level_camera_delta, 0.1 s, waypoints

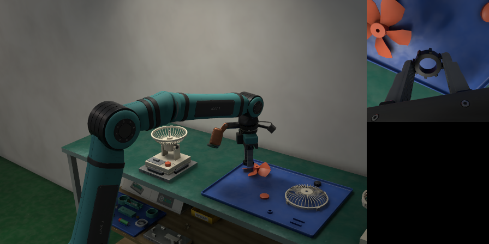R 208 766 1463, 0 100 0, 6 0 -100, 40. Camera 863, -2 38 93, 100 5 0

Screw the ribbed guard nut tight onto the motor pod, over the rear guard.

R414456543500472500490
